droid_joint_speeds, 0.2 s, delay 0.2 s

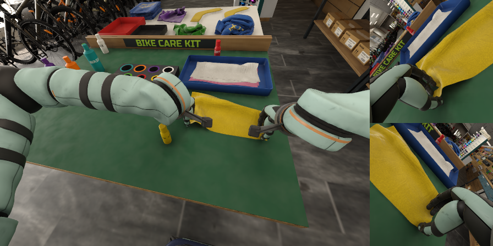R joints 120 66 -93 129 -147 88 -108, 533 -116 13, 1 0 -100, 100 0 1, 28, tips 13 19 105, 17 62 106, 3 57 105. L joints 105 61 -76 126 88 -102 123, 540 97 13, 0 0 -100, -100 0 0, 19, tips 13 -24 105, 18 -61 106, 3 -50 105. Torso joints 81. Base. Camera 270 21 359, 58 20 -79, 21 -97 -8

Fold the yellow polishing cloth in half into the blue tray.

[0.00, 0.00, 0.00, -0.01, 0.00, 0.00, 0.00, 0.82, 0.000, 0.012, 0.000, 0.000, 0.016, 0.001, 0.000, -0.020, 0.000, 0.00, 0.00, 0.00, -0.01, 0.00, 0.00, -0.01, 1.00, -0.001, -0.016, -0.002, 0.000, 0.000, 0.000, 0.000, 0.020, 0.000, 0.000, 0.000, 0.000, 0.00]
